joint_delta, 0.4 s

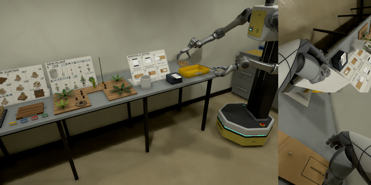R joints 23 50 -41 91 27 -50 40, 666 -388 830, 2 -5 -100, 100 7 2, 104, tips 8 -21 127, 25 123 128, 6 124 129, -11 124 124. L joints -14 20 -10 125 26 -44 137, 540 253 938, 73 -67 8, -39 -32 86, 0, tips 18 -45 133, 25 -59 134, 7 -58 134, -11 -70 130. Torso joints 820. Base. Camera 1140 1747 1530, 4 -88 -47, -100 -1 -5

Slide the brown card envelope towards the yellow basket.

R511476496498482476515500t500500500i500500499m500501499r500500501 Lt503485494i498510496m499507496r499500500 B490472507
